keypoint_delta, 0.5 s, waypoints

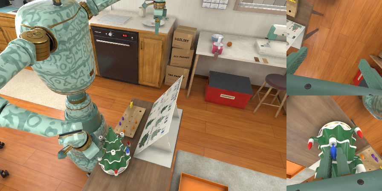R -174 671 408, 26 94 23, -67 0 75, 11. L 95 395 1090, 0 100 0, 15 0 99, 110. Base. Camera 824, 1 65 76, 100 -2 0

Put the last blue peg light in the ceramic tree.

R501514501497501503503501496 L500500500 B500500500
